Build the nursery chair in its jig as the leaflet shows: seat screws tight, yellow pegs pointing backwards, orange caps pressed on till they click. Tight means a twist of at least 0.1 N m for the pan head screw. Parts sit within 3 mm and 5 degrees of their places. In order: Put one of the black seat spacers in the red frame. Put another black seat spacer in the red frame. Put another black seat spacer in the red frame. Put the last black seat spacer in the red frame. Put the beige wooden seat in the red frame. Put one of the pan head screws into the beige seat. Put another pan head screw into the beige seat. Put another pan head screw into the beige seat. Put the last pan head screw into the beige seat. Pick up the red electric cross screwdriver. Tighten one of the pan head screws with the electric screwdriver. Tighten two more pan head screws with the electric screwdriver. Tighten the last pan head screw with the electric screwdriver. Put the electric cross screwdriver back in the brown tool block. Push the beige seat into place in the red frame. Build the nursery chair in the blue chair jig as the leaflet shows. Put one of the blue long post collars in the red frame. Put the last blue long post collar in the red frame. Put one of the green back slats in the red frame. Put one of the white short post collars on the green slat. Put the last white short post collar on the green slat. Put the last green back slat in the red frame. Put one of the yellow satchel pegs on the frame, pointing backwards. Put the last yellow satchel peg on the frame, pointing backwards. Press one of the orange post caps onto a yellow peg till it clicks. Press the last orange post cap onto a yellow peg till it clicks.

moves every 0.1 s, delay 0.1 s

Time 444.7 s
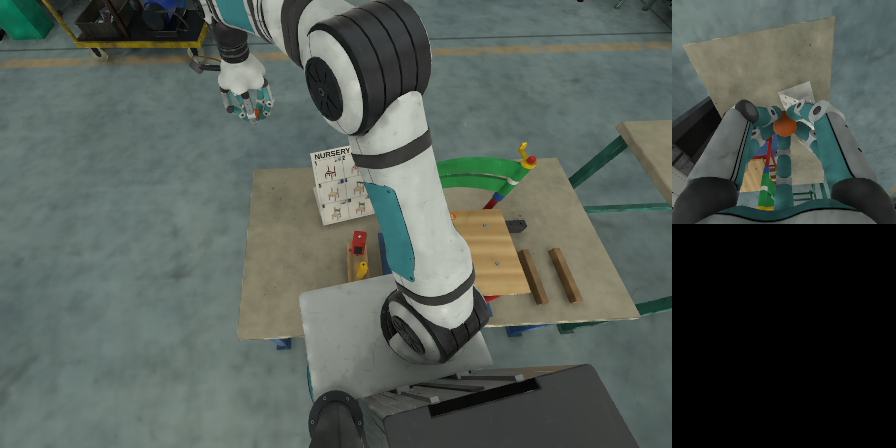C562 R449628400500600500586500550022t500482646i518494646m511516646r489515647l483495646e509544319 E488562

R503499499 B461449484
B460448484
B460447484
B460447483
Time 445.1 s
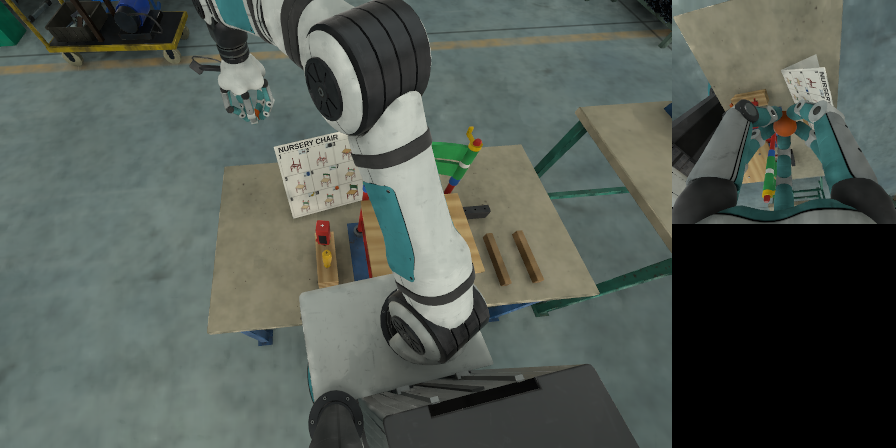C562 R449628400500600500586500551022t500482646i518494646m512516646r489515647l483495646e508545319 E488562

B461448484
B462450485
B465453485
B467457486
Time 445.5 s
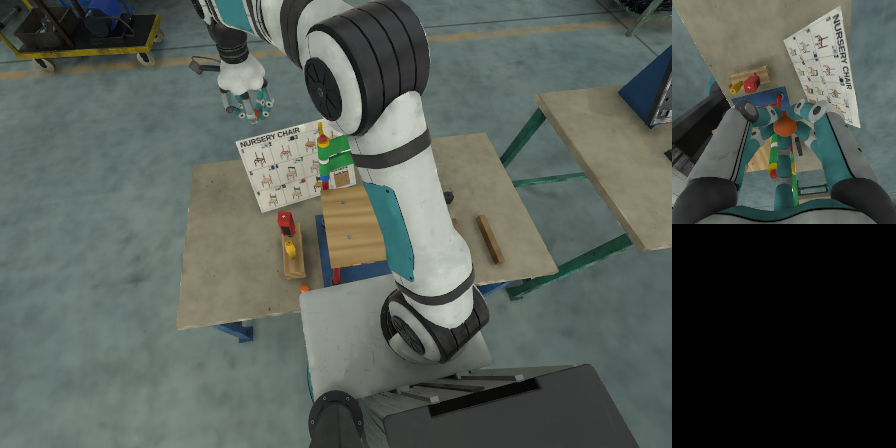C562 R448628400500600500586500551022t500482646i518494646m512516646r489515647l483495646e508545319 E488562

B471462488
B475467490
B479472491
B483477493
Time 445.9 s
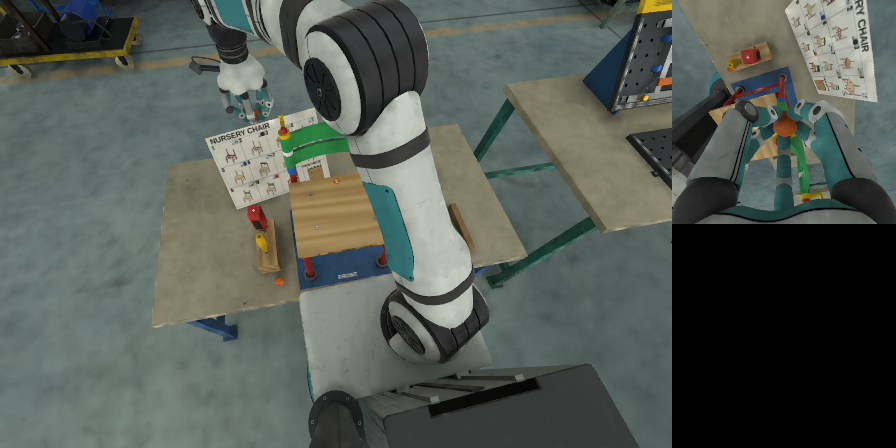C562 R448628400500600500586500551022t500482646i518494646m512516646r489515647l483495646e507545320 E488562

B488484495
B494491497
hold
hold
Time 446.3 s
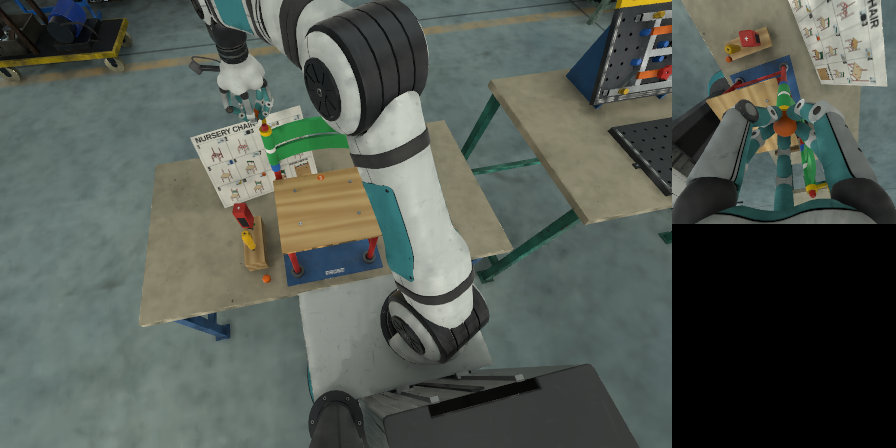C562 R448628401500600500586500551022t500482646i518494646m512516646r489515647l483495646e507545320 E488562

hold
hold
hold
hold
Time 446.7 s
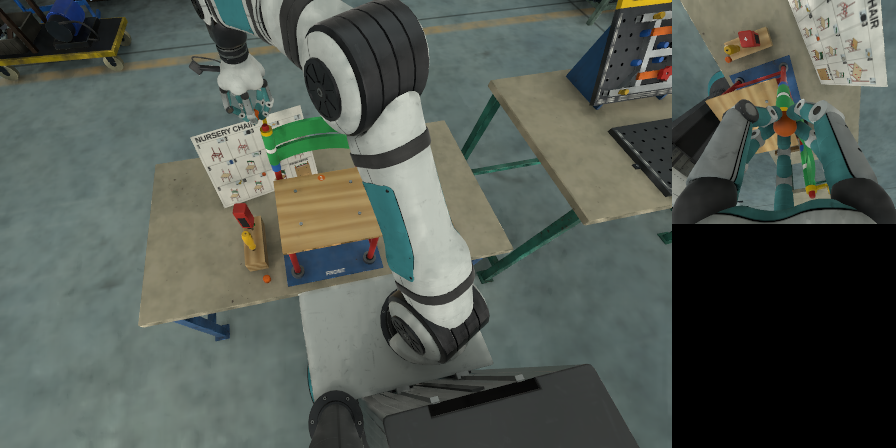C562 R449628400500600500586500551022t500482646i518494646m512516646r489515647l483495646e508545319 E488562

hold
hold
R510504497
R518509496500501500500
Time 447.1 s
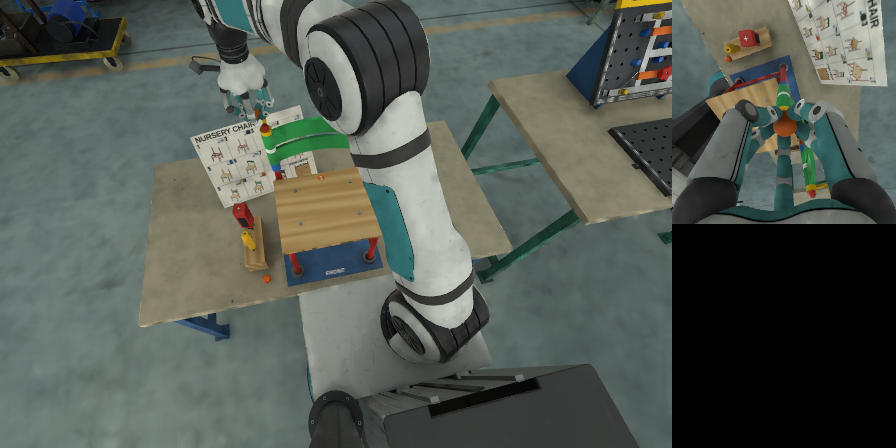C562 R449628400500600500586500551022t500482646i518494646m512516646r489515647l483495646e508545319 E488562

R515508497
R506506498
R501506499
R501505499
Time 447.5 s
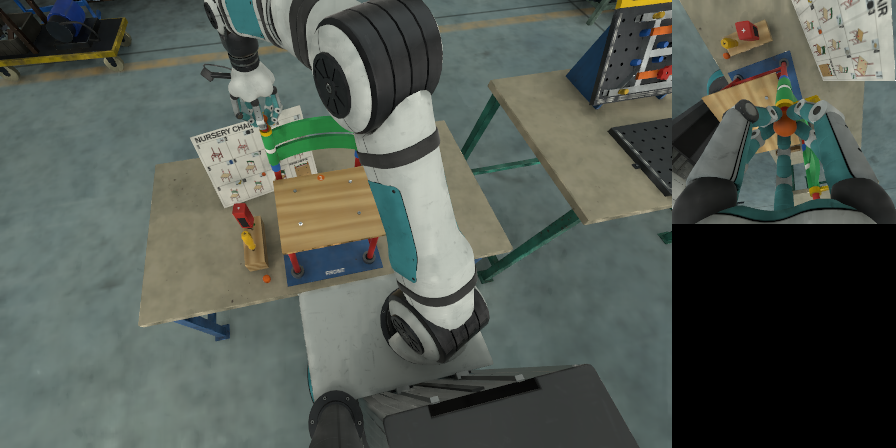C562 R453632399500600500587500550022t500482646i518494646m512516646r489515647l483495646e510543318 E488562

R501505499
R502505499
R501505499
R501506499
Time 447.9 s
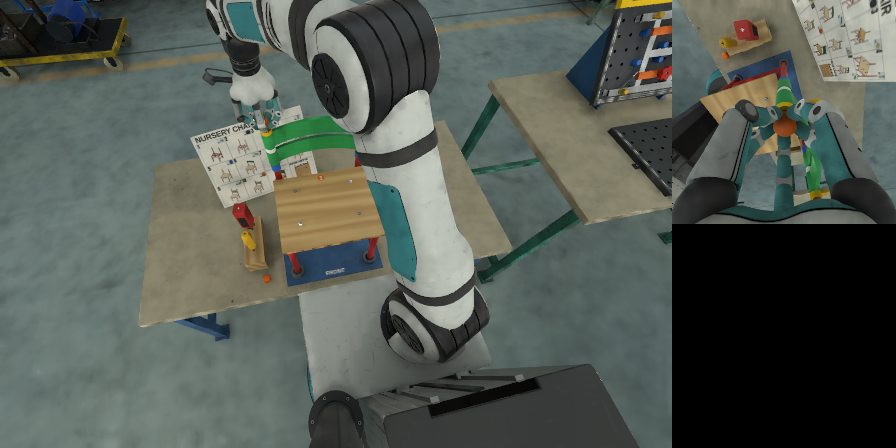C562 R453635400500600500587500550022t500482646i518494646m512516646r489515647l483495646e510544319 E488562

R501505499
R501504499
R501506499
R501507499
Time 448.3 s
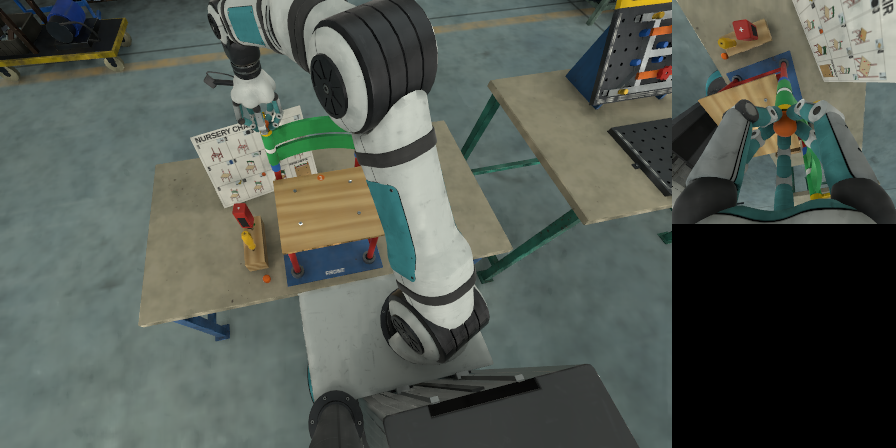C562 R453636400500600501587500550021t500482646i518494646m512516646r489515647l483495646e509544320 E488562

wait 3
R500504499t500507497i489503495m494491495r507490495l510503495
R500502499t500499500i499500500m500499500r500499500l501500500
Ri501500500m501500500r500501500l499500500
R501501499m501500500
R501496499t500499499i501500499m501500499r500500499l500500499
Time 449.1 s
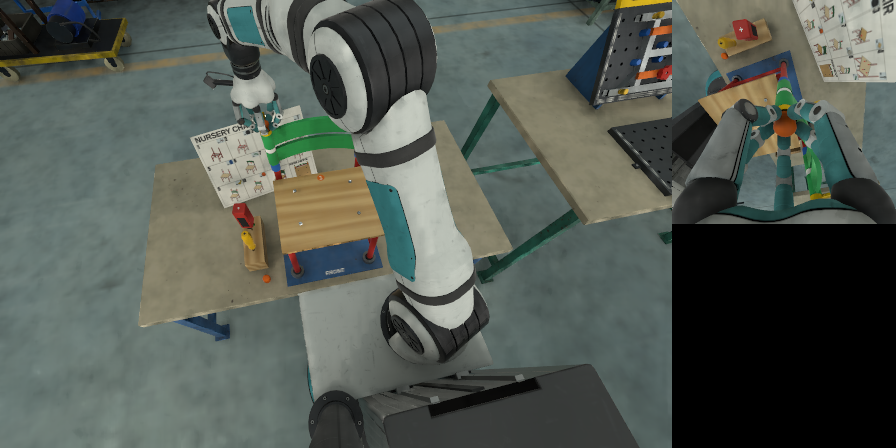C562 R453636400500600500587499550025t500481646i519494647m512517647r488517647l482495647e509544320 E488562

R501489499m500500499r500500499l500499499
R501485499500500501500t500495500i504498500m502503499r498503499l496498499
R502485499t500491501i508497501m505507500r495506499l491496500
R502490499t500491501i508497500m506508500r494507499l490496500
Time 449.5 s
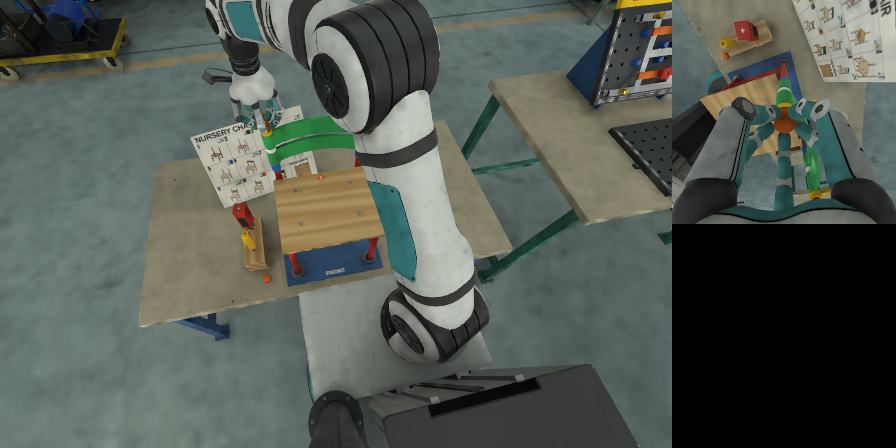C562 R453633399500600500587500550028t500479645i520494646m513518646r487519647l480494646e510543319 E488562

Rm503505501r496505500l493498501
Ri503499500m501501501r499502500l497499500
hold
hold
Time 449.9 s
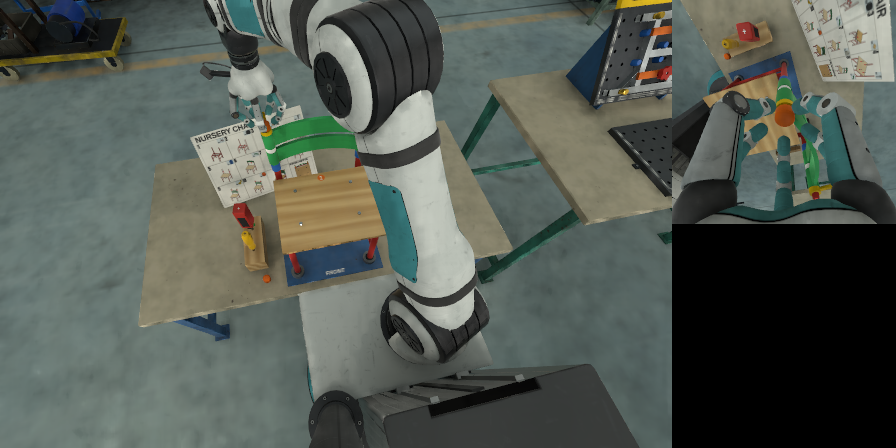C562 R453631399500600500587500550044t500470646i528491646m518525647r482525646l471491647e511543318 E488562

hold
Rt500497501i504498502m501502500r498502501l496499502
Rt500482505i517494504m510514504r490514505l483494504
Rt500465505i557481500m521529504r480527505l444482500
Rt500449500i566479491m530542500r471540500l435479491
Rt500459496i560481482m524533497r476533497l441481483
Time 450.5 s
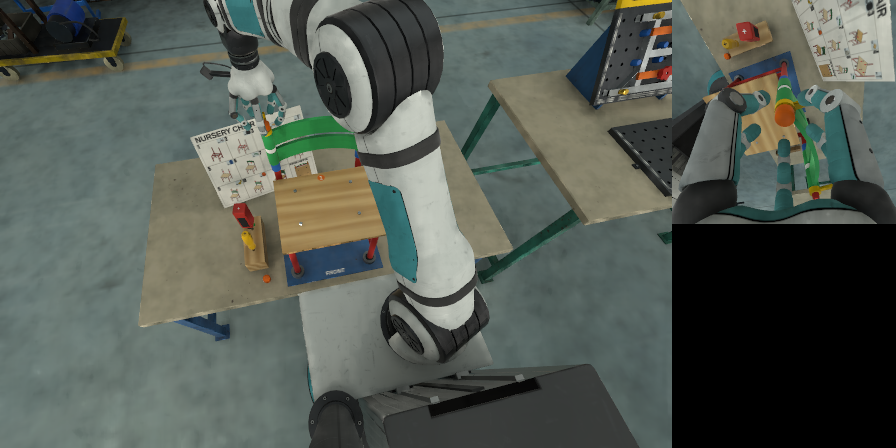C562 R453631399500600500587500550075t500453651i547484652m526536651r474536651l452485652e511543318 E488562

Rt500475495i537488480m517523495r482524495l463488481
Rt500488496l480494487
Ri510497492l490497491
Rr499502499
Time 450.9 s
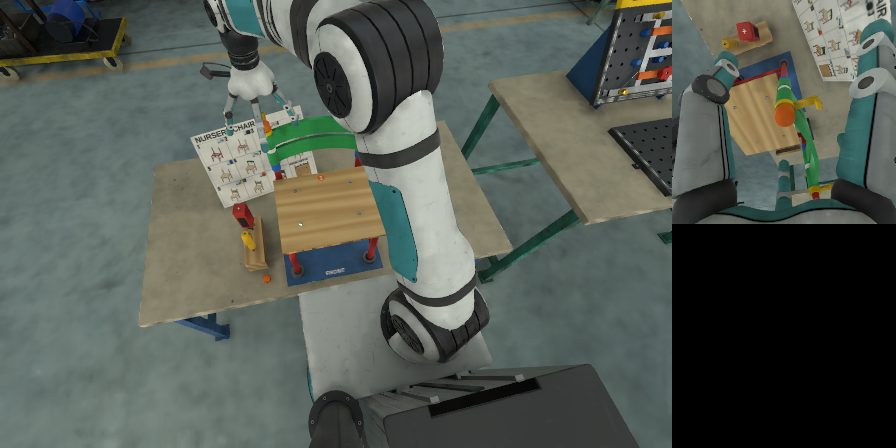C562 R453631399500600500587500550158t500412647i608465633m552571647r448571648l392465633e511543318 E488562

R501498498t500502500i502499498m499499499r501499499
R501492493m499499500l496498496
R499486485t500504501l496499497
R496483471t500506500m498497500r502497500l497499497
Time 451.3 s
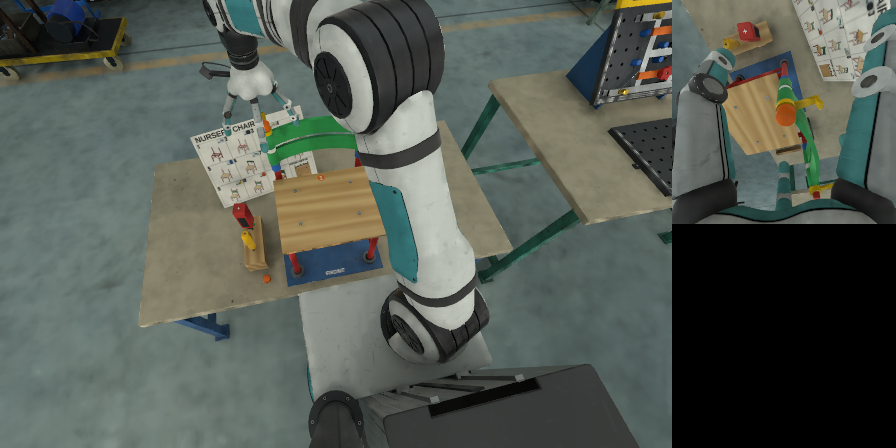C562 R453630398500600500587500550158t500411646i612463630m552571647r448571647l391465632e511542317 E488562

R494487458t500507500m496494500r504495500
R492497450t500509500m494492500
R491509449t500504500m494493500r503496500
R491520451t500505500m494492500r504495500
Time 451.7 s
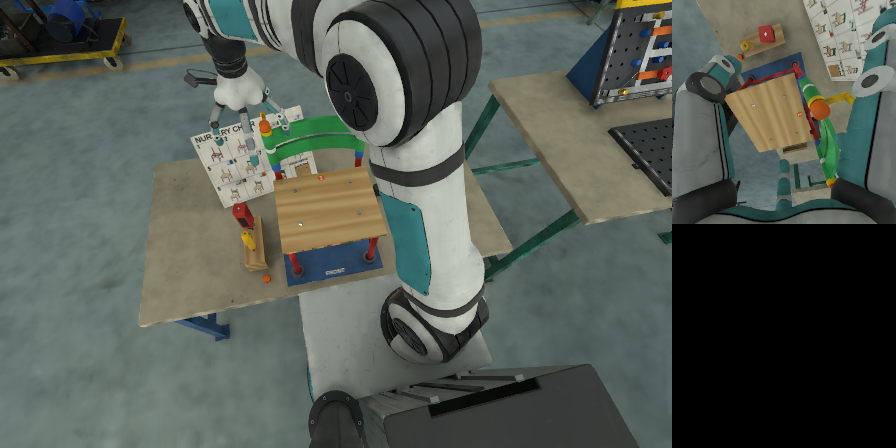C562 R450626382500600501587500550147t500419647i613463629m548565647r452566647l388464630e514536307 E488562

R491527454499500500500t500506500m498497500r505493500
R491531457497500498500t500508500m497496500r506491500
R490533459496500496500t500508500m497496500r507491500
R490535460494500494500t500507500m495493500r507490500
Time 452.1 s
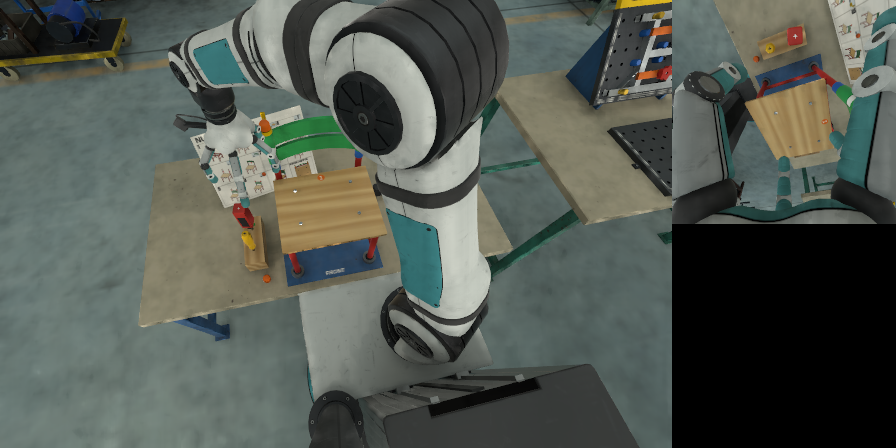C562 R445637363501600499587499550131t500427647i613463629m543559647r457559647l388464630e514534300 E488562

R490536461493500493500t500506500m494492500r507491500
R490537462493500493500t500506500m494491500r507490500
R490537463493500493500t500506500m494491500r506492500
R491538463492500492500t500507500m493491500r506491500
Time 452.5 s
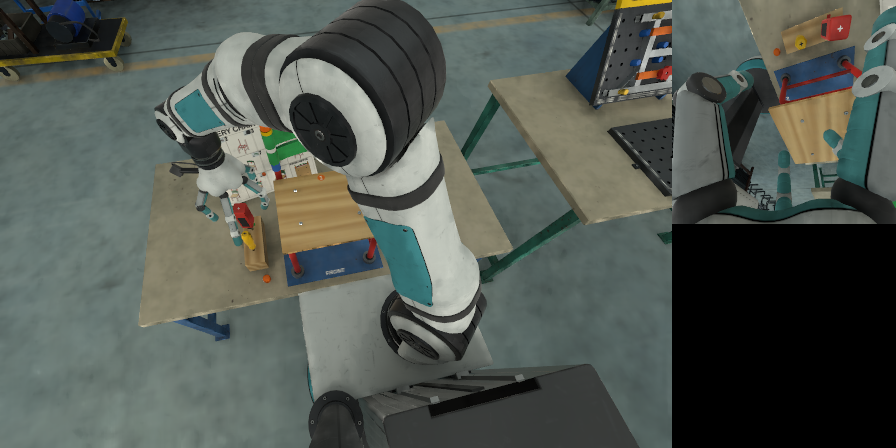C562 R441653345512599490586495550109t500435647i613463629m537551647r465548647l388464629e505538301 E488562

R491539463492500492500t500508500m493491500r503496500
R494541465493500493500t500508500m493490500r503495500
R497542467494500494500t500508500m493490500r504495500
R501544470496501496500t500509500m493490500r505493500
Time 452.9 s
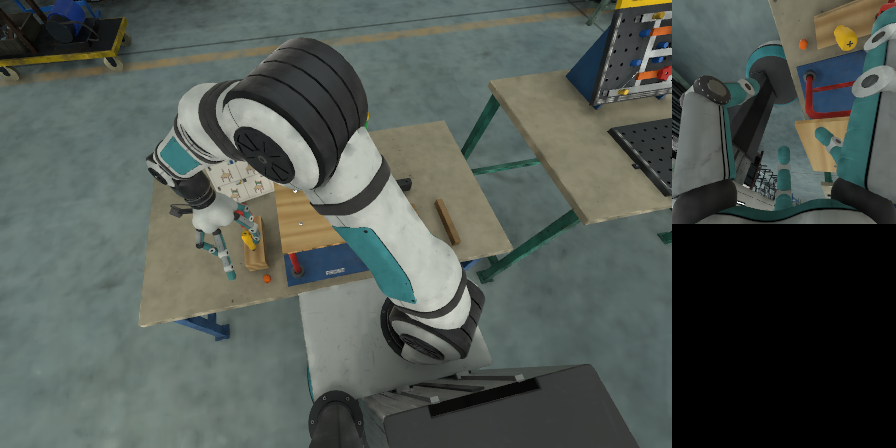C562 R437670330524595479585490551088t500444647i613463629m529540647r470541647l388464629e492546304 E488562

R505546473497501498500t500510500m494491500r506491500
R510548477t500511500r507491500
R515548481t500511500m496495500r507490500
R521548486t500511500m496495500r507490500
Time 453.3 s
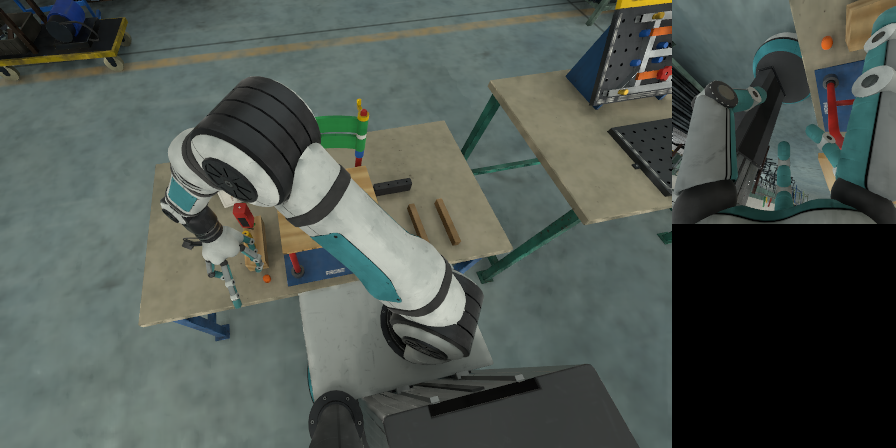C562 R439691318528593475585488551064t500456647i613463629m522530647r477532647l388464629e482555305 E488562

R524547492t500511500m495494500r507490500
R527546496t500512500r503495500
R528546497t500511500m496495500r504495500
R527544498t500506500m496495500
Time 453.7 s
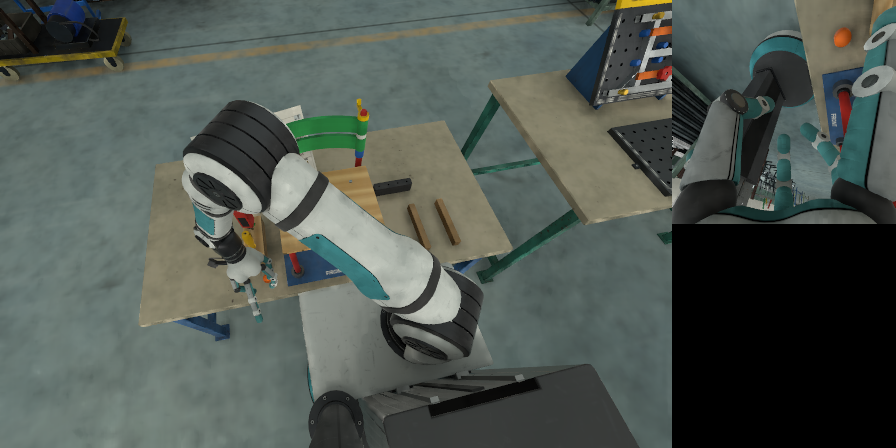C562 R448712314528593474585488551042t500470647i613463629m517524647r484521647l388464629e475564308 E488562

R525540498t500502499m498497499r502498499
R518530498t500506497i499501501m496494497r504494497l502501502
R512519498t500501500i500500499m499499500r500499500l499500500
R506509499i501500499
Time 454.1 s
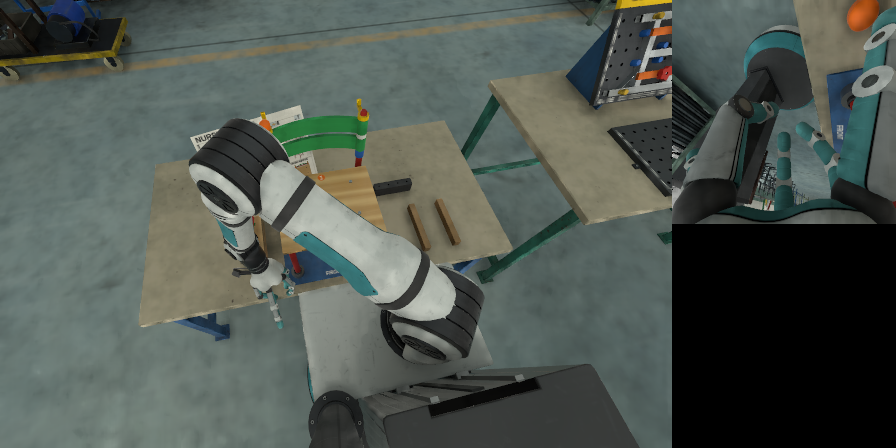C562 R458729313528593474585488551030t500477646i612463630m514519646r487518646l388464630e471575313 E488562

Rm501501501r499502501l499499499
hold
hold
hold
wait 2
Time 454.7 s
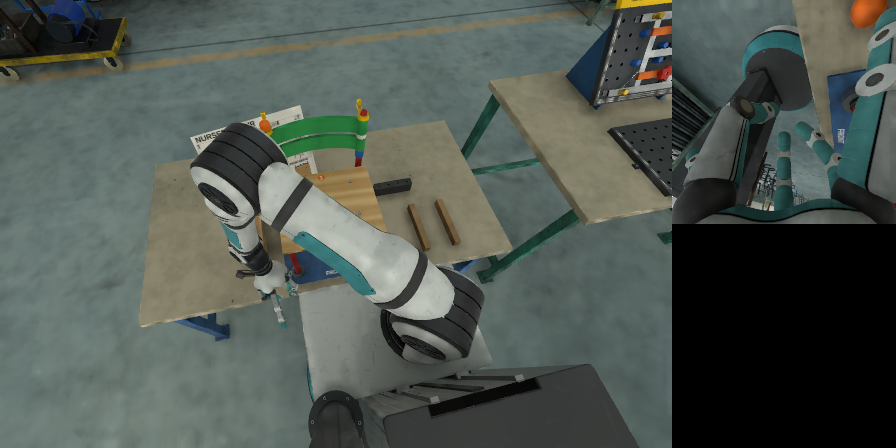C562 R459732313528593475585489551030t500477647i613463629m513519647r487518646l387463629e470577314 E488562

R501505500500499500500
R501512502
R500516503
R500515502
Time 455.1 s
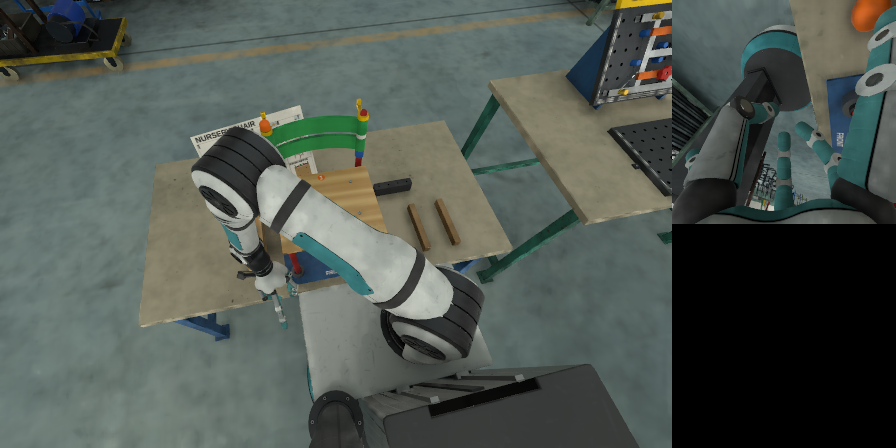C562 R459735314528593475585488552030t500477647i613463629m513519647r487518646l387463629e469579315 E488562

R500512501
R501509500
R501507500
R501506499
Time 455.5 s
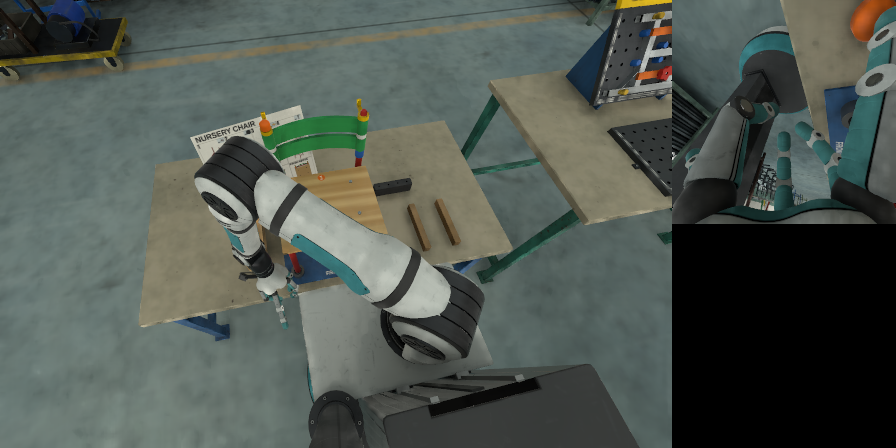C562 R459741314528593475585488552030t500477647i613463629m513519647r487518646l387463629e468584316 E488562

R502503496
R503500493
R504499490i499500501
R504499489
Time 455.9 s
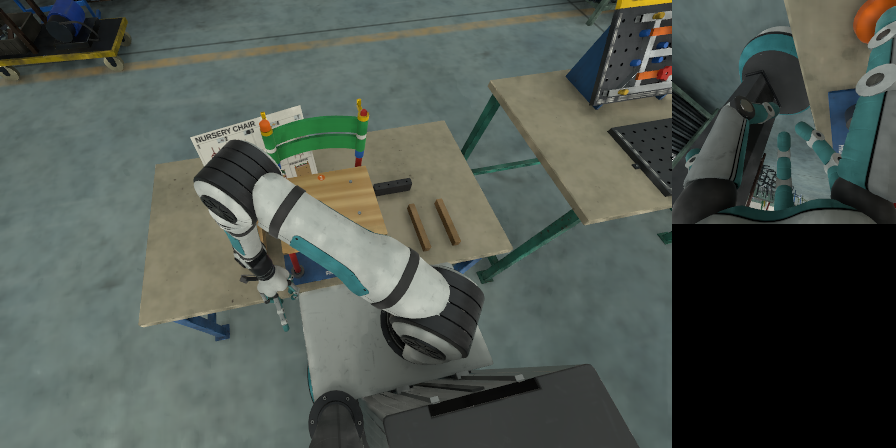C562 R460742312528593475585488551030t500477647i614463628m513519647r487518646l387463629e467586316 E488562

R503499489i498500501
R503499490
R503500494i499500501
hold
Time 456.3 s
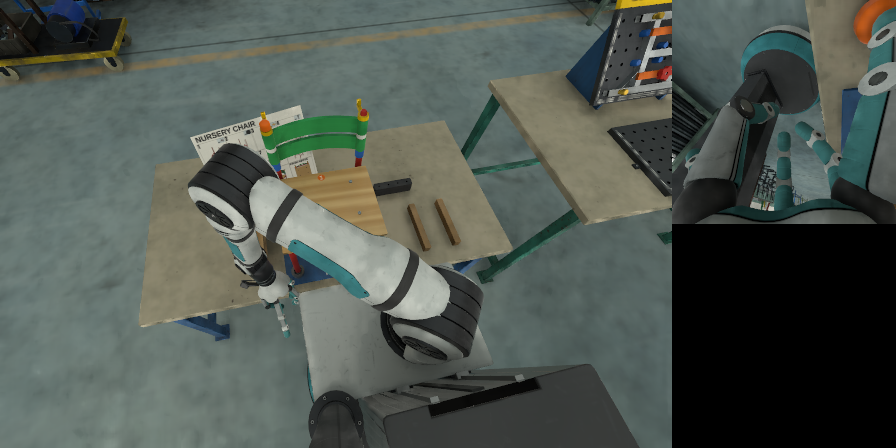C562 R461742308528593475585488551030t500477647i612463629m513519647r487518646l387463629e466585313 E488562

hold
hold
R501491500
R501483500
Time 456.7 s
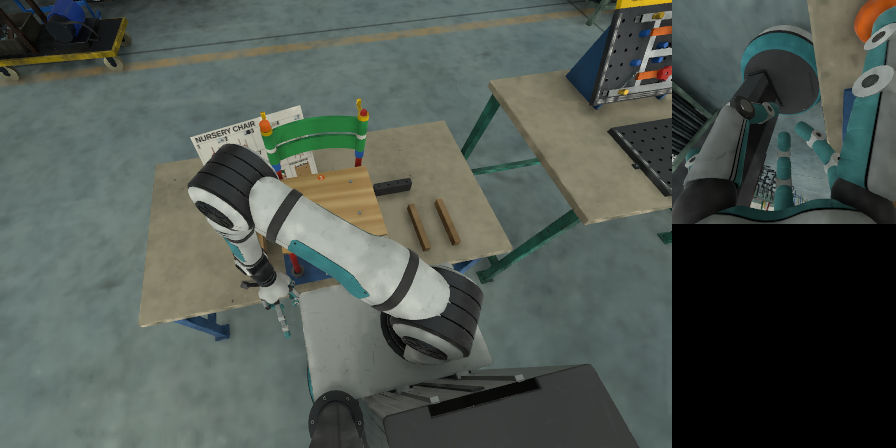C562 R461742308528593475585489551030t500477647i613463629m513519647r487518646l387463629e466585313 E488562

R501480499
R501482499
R501488499i501500499
hold
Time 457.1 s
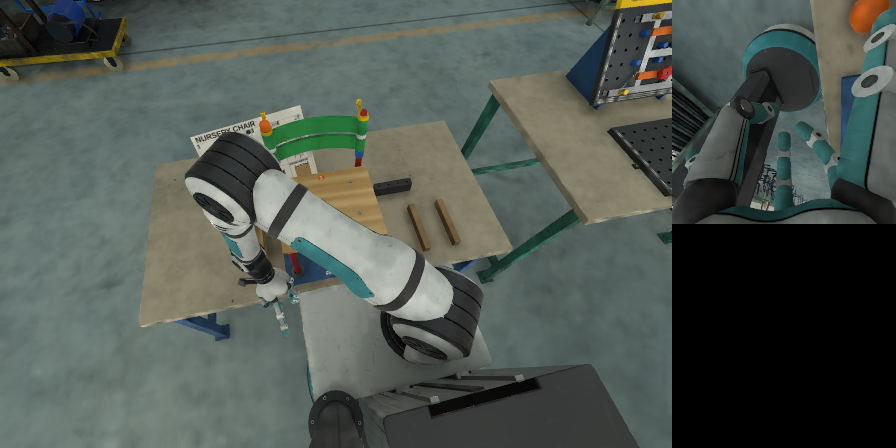C562 R461734308528593475585489552030t500477647i612463630m513519647r487518646l387463629e468578312 E488562

hold
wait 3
R500500500
hold
R501499500
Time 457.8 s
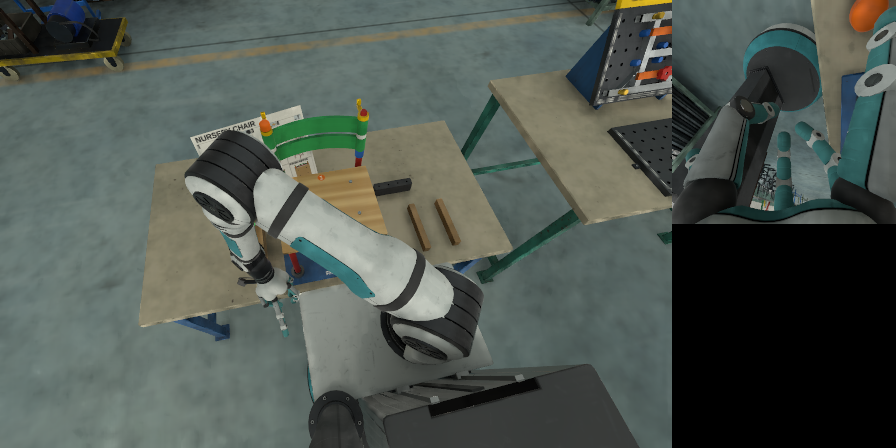C562 R461734308528593475585488552030t500477647i613463629m513519647r487518646l387463629e468578312 E488562

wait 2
Ri499500500r499501500
Rt500490503i496501503m506508503r494508503l504501503
Rt500470507i488504510m518525507r481526507l512504510
Rt500451505i480507515m530542504r473538505l520507514
Rt500453500i477508515m532544498r471540500l523508514
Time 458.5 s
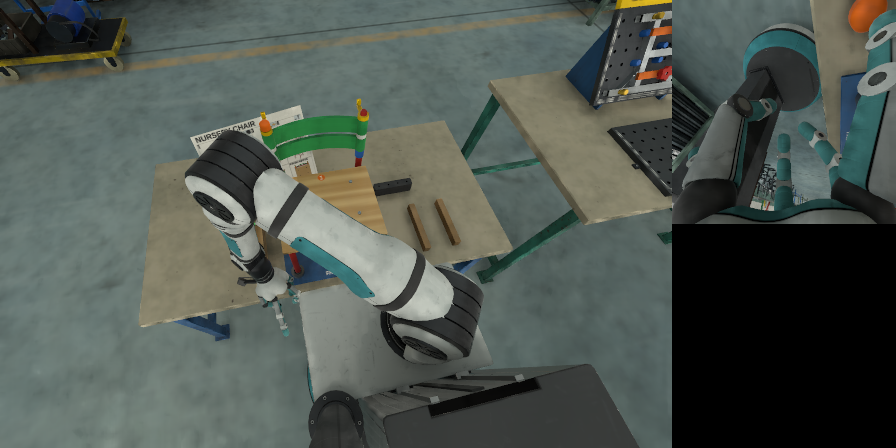C562 R461734308528593475585488552050t500466650i609464632m519527650r481527650l391464633e468578312 E488562

Rt500463493m524533493r476533493
Rt500479493i490503504
Rt500488495
Rt500496498r497504498
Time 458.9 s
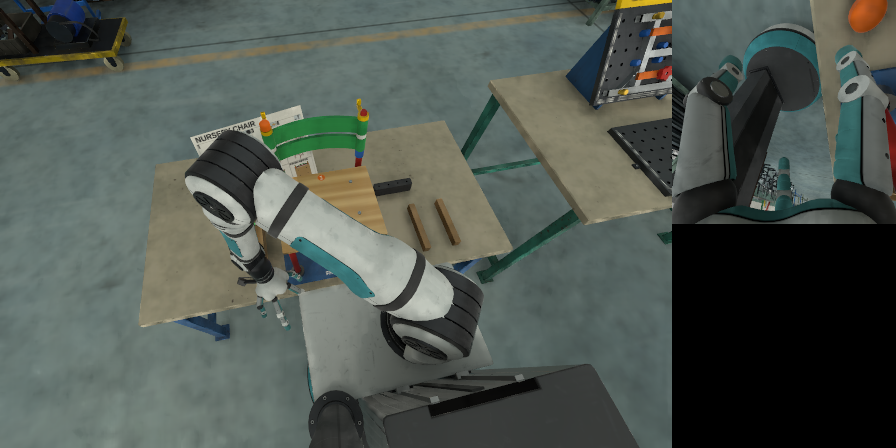C562 R461734308528593475585488551155t500415648i587472646m551570648r450569648l413472646e468578312 E488562

Rt500502500i495502500m498496500r502497500l506502500
R498495500t500505500m497496500
R495489501501499501500t500504500i499500500m500499500r500499500l500500499
R488485503503499503500t500505500i499500500m500500499r501499500l500500499
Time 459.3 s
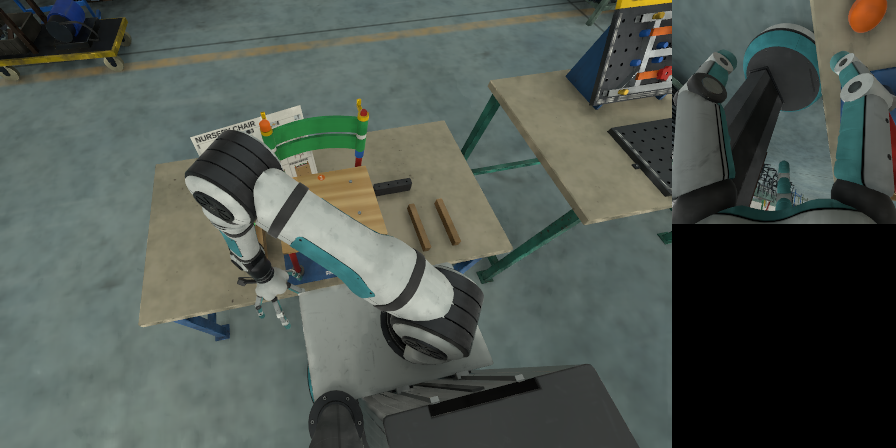C562 R460733308528593475585488551156t500413647i581474647m550569647r450569647l419474647e469577312 E488562

R482484506505498506500t500507500i496501500m498497500r503497500l503501500
R477490514507497508500t500509500i492503500m495493500r505493500l508502500
R475499522508497510500t500509500i490503500m494492500r506492499l510503500
R477508525508497510500t500507500i490503499m493491499r506492499l510503500
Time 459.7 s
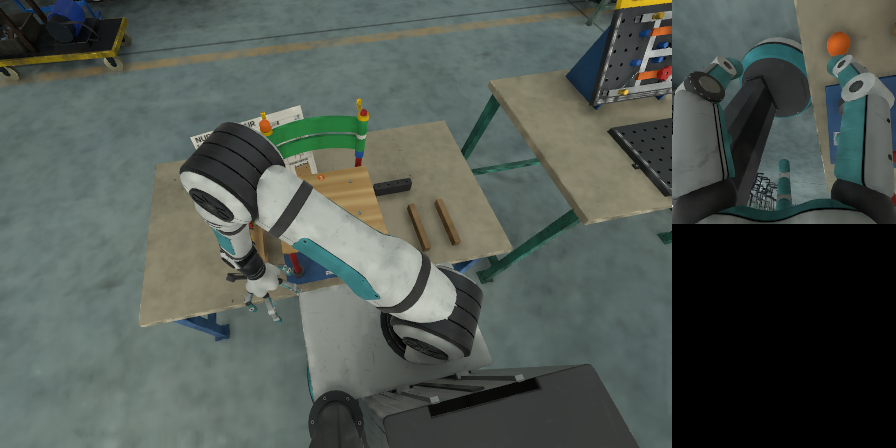C562 R452728312521596482584491553145t500422647i577475647m548566647r453566647l422475647e470572309 E488562

R480514524508496510500t500505500i490503500m493491500r506492500l510503500
R484521520508496510500t500504500i489503500m494491500r506491500l510503500
R487525517507497509500t500505500i489503500m494491500r506491500l511504500
R492523512505498507500t500506500i489504500m493491500r507490500l511504500
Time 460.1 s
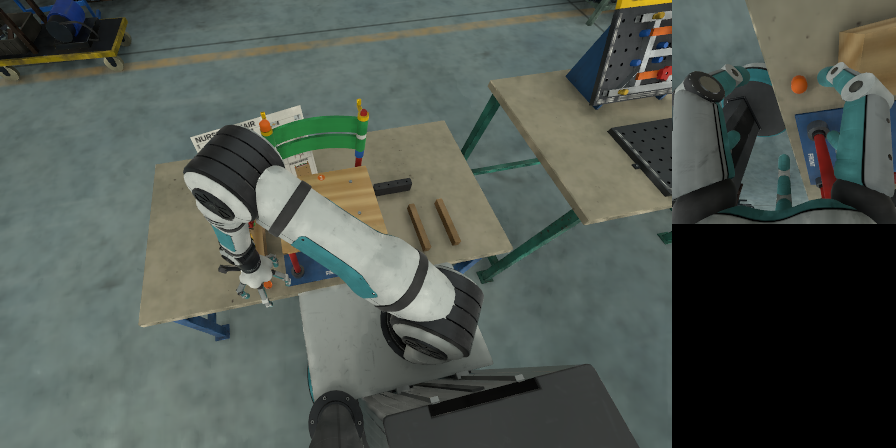C562 R443734323507600494582497557122t500429647i565479647m540555647r460556647l434478647e469576311 E488562

R495517507504499505500t500507500i489504500m493491500r507491500l511504500
R499509503t500508500i489504500m493491500r507490500l511504500
Rt500508500i489504500m493490500r507490500l511504500
Rt500509500i489504500m493490500r507490500l511504500
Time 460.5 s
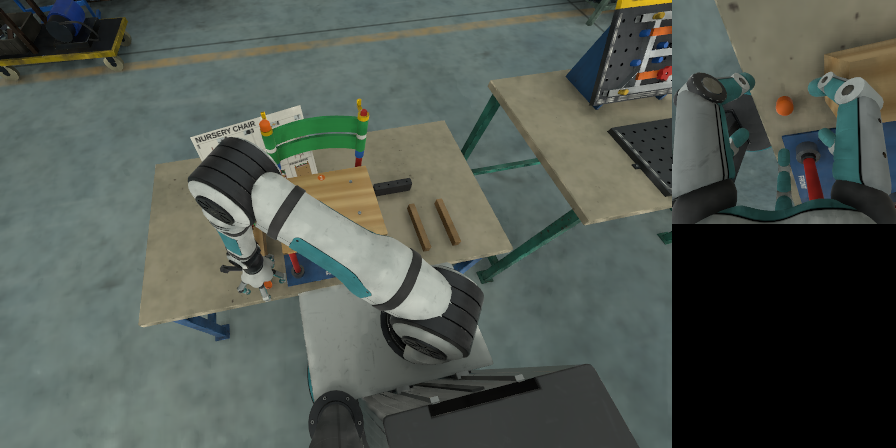C562 R440742327500600500581500559099t500437647i552483647m532545647r468544647l447483647e467582313 E488562

R501499499t500509500i488504500m493490500r507490500l511503500
Rt500510500i489503500m493490500r507491500l511503500
Rt500510500i495501500m497496500r503496500l505501500
Rt500511500i496501500m497496500r503496500l505502500
